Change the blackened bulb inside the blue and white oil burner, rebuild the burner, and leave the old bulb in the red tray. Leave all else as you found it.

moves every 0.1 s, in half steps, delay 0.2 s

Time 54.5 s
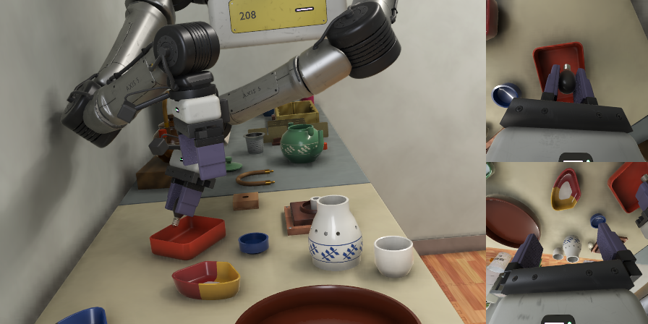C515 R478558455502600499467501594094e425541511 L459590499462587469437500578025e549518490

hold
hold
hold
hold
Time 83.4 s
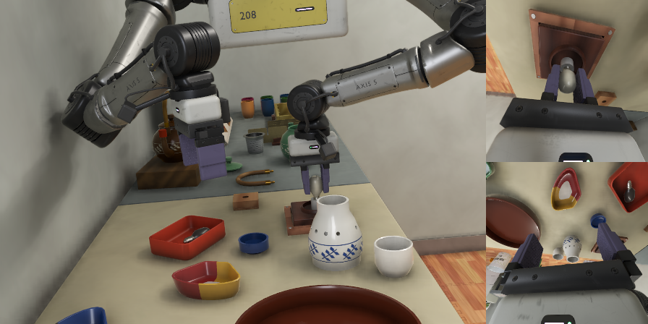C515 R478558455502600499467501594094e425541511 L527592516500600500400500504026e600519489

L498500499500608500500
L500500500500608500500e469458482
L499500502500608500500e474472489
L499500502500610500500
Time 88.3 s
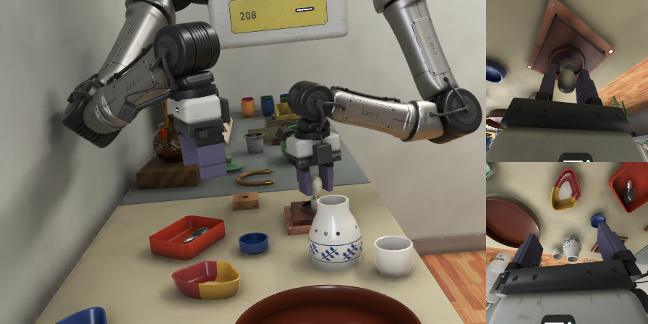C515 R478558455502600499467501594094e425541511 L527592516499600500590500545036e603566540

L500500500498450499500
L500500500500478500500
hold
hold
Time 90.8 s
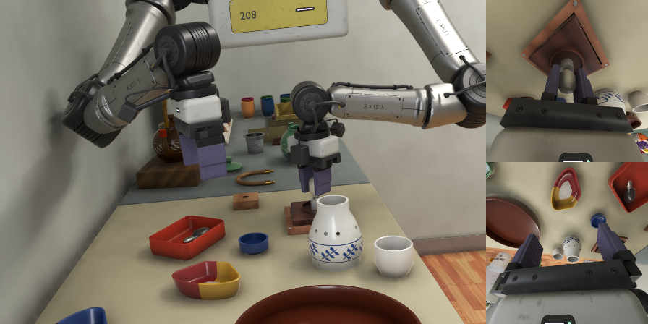C515 R478558455502600499467501594094e425541511 L527592516500600500556500417026e608551518

L500500500500604500500
L499500502500604500500
L499500502500604500500
L499500502500604500500
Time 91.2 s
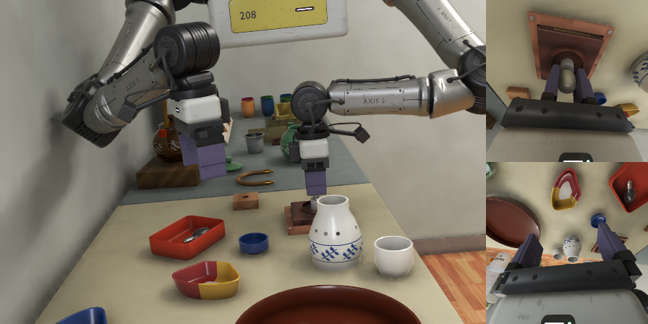C515 R478558455502600499467501594094e425541511 L527592516500600500484500401026e608542508

L500500500500604500500
L500500500500604500500e483450458
L499500502500604500500
L499500502500604500500
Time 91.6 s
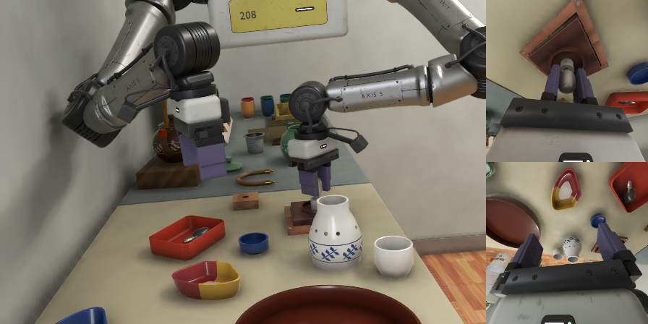C515 R478558455502600499467501594094e425541511 L527592516500600500420500440026e606533499

L499502502500604500500
L500502500502604501500
L500500500500604500500
L500500500500592500500
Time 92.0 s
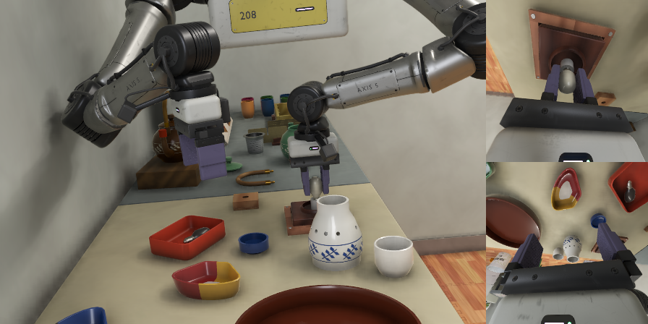C515 R478558455502600499467501594094e425541511 L527592516500600500401500512026e601523491

L499500502500574500500
L500500500500562500500
L500500500500560500500
L500502500500562500500
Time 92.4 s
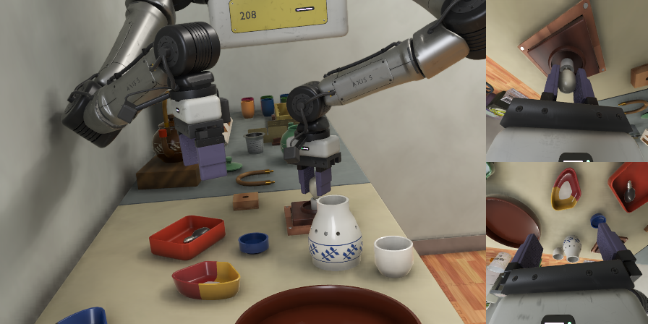C515 R478558455502600499467501594094e425541511 L527592516500600500428500569026e595514486

L500502500500562500500
L499502502500562500500
L499502502500562500500
L499500502500548500500
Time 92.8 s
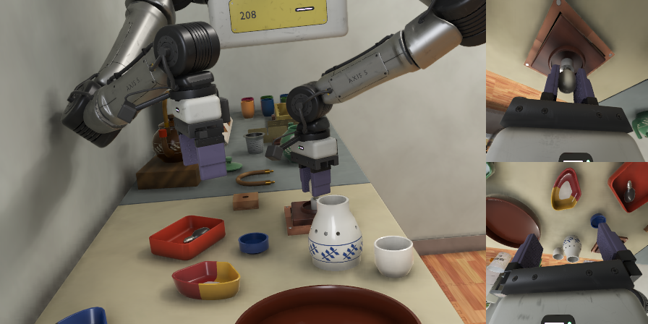C515 R478558455502600499467501594094e425541511 L527592516500600500457500590026e591507483

L499500502500526500500
hold
hold
L499500502500504500516
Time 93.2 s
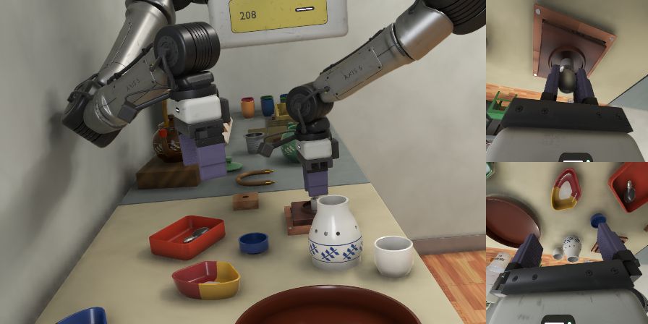C515 R478558455502600499467501594094e425541511 L527592516500600500492500600026e587503481

hold
hold
hold
hold
hold
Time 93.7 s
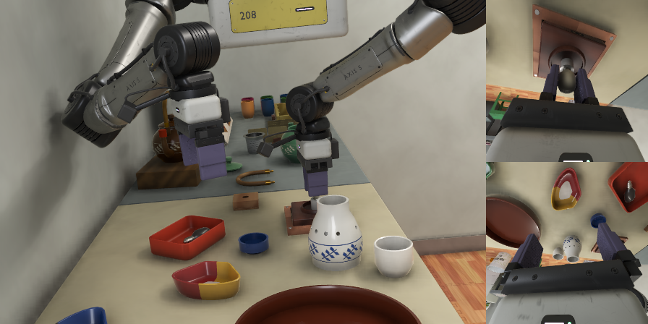C515 R478558455502600499467501594094e425541511 L527592516500600500493500600033e587503481

hold
hold
hold
L501480498500500500538
L499458497
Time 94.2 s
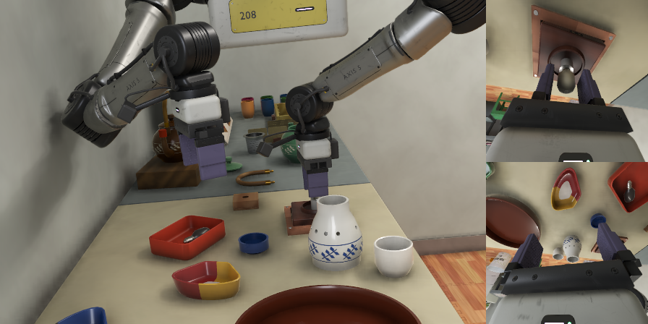C515 R478558455502600499467501594094e425541511 L527592516500600500494500600042e586503481

L498436490499496506500
L497428479497492514500
L497434445496488521500
L495452412496484525500
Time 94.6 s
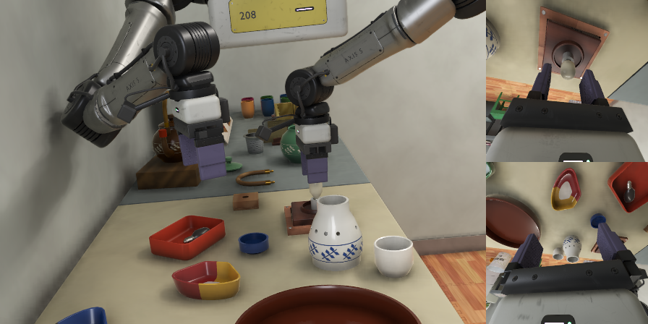C515 R478558455502600499467501594094e425541511 L527582515497600499492501600054e588497480

L496468393495484527500
L496478388495486524500
L496484388495488522500
L494490387495486522500
